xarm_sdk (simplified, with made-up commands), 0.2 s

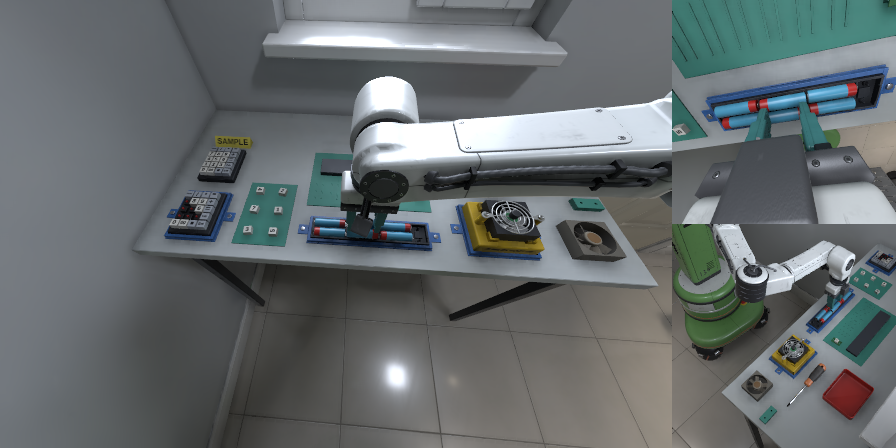R 752 204 39, 0 0 -100, 14 -99 0, 42. Base. Camera 509 209 424, 51 11 -85, 21 -98 0
arm.set_servo_cartesian([752.5, 203.7, 39.2, -180.0, 0.0, 8.0])
arm.set_gripper_position(383)
base.move(0.0, 0.0, 0.0)

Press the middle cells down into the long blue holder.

arm.set_servo_cartesian([752.6, 203.7, 31.9, -179.9, 0.0, 8.0])
base.move(-0.1, 0.0, 0.0)
